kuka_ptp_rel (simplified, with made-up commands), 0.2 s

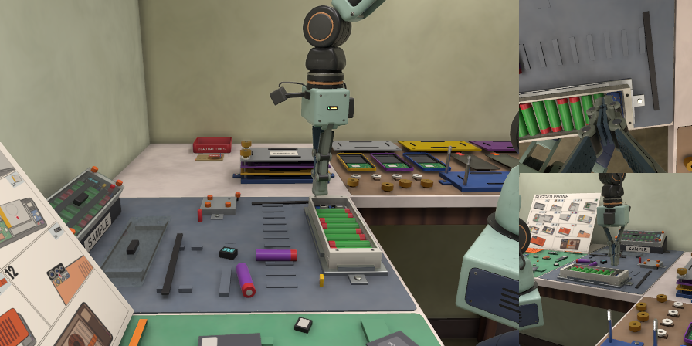R joints -33 6 -20 126 2 49 -38, 376 81 895, 0 0 -100, 76 -65 0, 0. Torso joints 251. Base. Camera -9 705 1146, 62 -72 -30, -76 -65 0

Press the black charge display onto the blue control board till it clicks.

PTP_REL {A1 -2.18, A2 1.57, A3 3.77, A4 -3.99, A5 0.02, A6 2.20, A7 -6.32}
